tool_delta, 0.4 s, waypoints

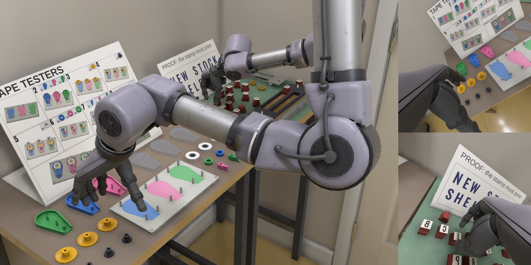R 27 661 1332, -2 100 1, -56 -3 83, 14, tips 15 26 125, 22 67 126, 5 43 74, -11 40 66, -27 38 59. L -163 541 671, 17 98 -8, 80 -19 -57, 96, tips 15 12 123, 26 -105 124, 5 -106 125, -16 -106 122, -40 -102 103. Base. Camera 708, -1 51 86, 100 2 0

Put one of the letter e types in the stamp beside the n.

R500498514500500499493t500506500i500495500m500500499r500500499l500500500 L500500500 B500500500
